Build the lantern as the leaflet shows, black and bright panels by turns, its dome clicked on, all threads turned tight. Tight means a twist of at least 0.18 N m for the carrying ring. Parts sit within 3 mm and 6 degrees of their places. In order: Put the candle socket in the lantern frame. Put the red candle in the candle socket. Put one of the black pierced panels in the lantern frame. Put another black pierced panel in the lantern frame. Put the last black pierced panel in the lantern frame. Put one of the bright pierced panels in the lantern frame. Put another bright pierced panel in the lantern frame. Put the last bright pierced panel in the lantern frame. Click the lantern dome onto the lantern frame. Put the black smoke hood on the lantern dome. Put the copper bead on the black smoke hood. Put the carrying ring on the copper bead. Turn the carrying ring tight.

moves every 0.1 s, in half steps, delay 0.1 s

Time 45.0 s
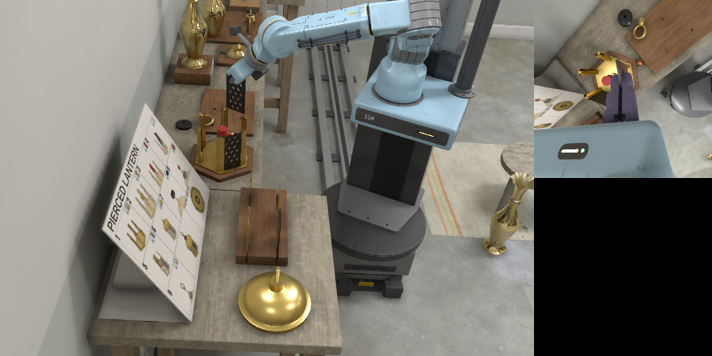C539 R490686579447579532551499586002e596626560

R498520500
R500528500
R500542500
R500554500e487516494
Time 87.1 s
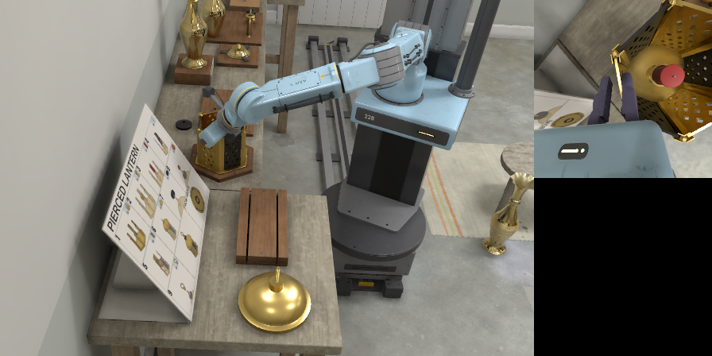C539 R475716553446578532550500586016e580654552

R502476504
R503448506
R504420504500498500500
R502402496498490504500e516434518
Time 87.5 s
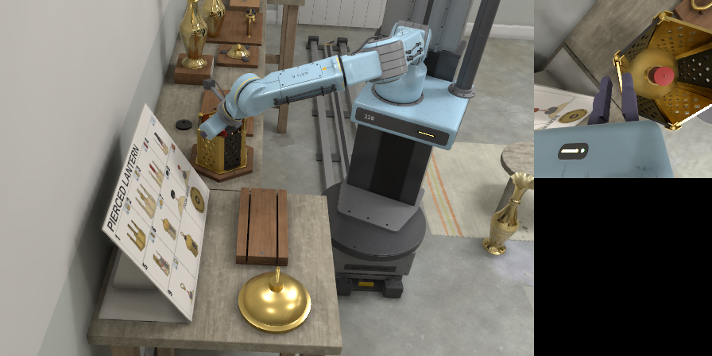C539 R476706554445578531550500587016e581648554

R501400488497478510500e526426521
R510424467497470512500
R522464434496466514500
R524494432499474512500
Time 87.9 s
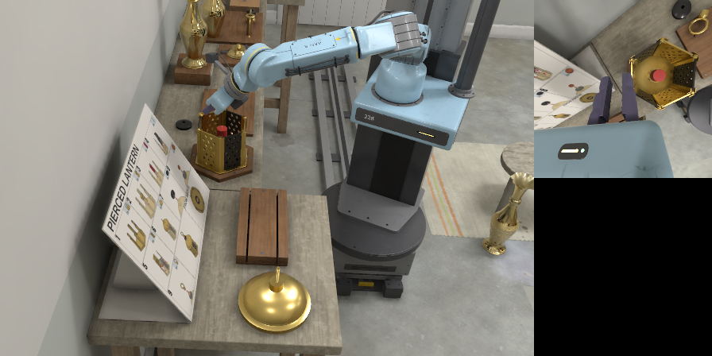C539 R477690549436574519534505594016e586637557

R512502467499488506500e526520481
R501500494e514530479
Re510532483
Re508534483
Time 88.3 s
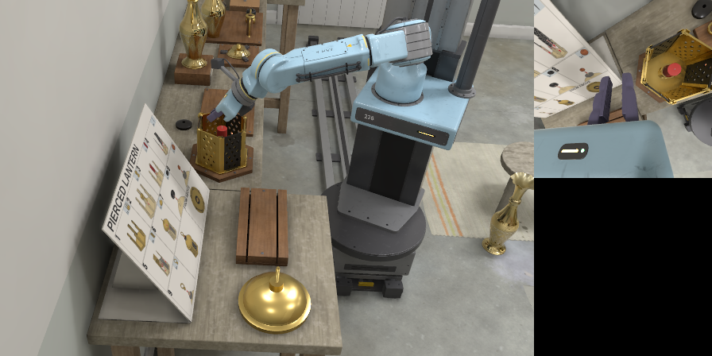C539 R480690542431571513525507596016e593641552

Re508532485
R500500500e508536485
Re506540485
Re504542484
